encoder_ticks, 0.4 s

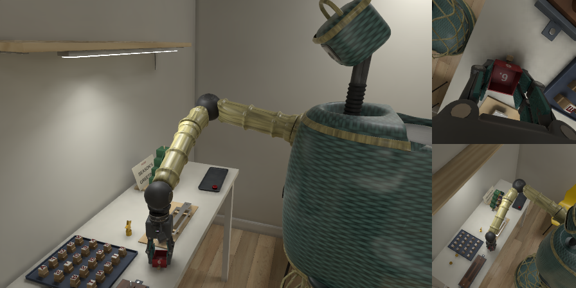R joints 98 8 67 109 -89 -67 168, 558 180 29, 0 0 -100, 93 36 0, 47. Torso joints 663. Base. Camera 106 846 722, 35 -87 -34, -92 -38 3
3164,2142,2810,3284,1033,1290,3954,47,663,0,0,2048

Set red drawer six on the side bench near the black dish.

3203,2186,2841,3315,1074,1257,3884,42,662,0,0,2048
